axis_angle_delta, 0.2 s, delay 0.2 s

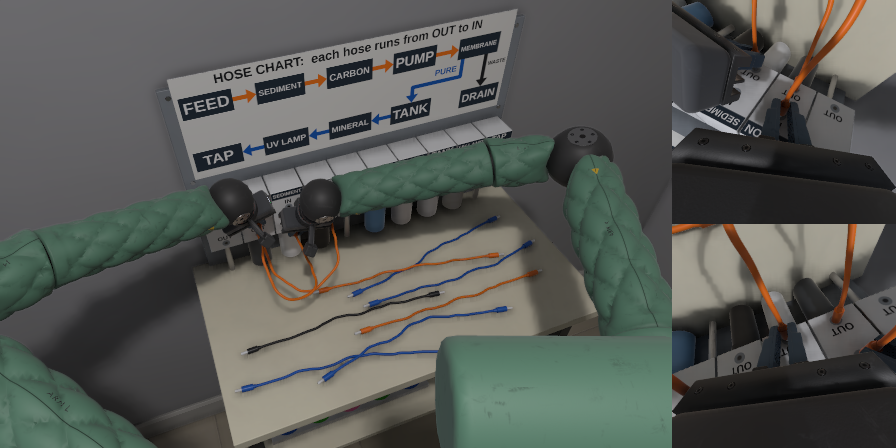R 823 88 931, 49 21 -84, -7 98 20, 12. L 818 173 992, 52 -23 -83, -6 95 -30, 12. Camera -41 217 1827, 68 -18 -71, -28 -96 -3

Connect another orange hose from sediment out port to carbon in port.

right position: 1.1 0.1 0.1; rotation: 0.19 -0.89 -0.41 1.4; gripper: 0.0
left position: 1.1 0.1 -0.1; rotation: -0.12 -0.91 0.41 1.2; gripper: 0.0
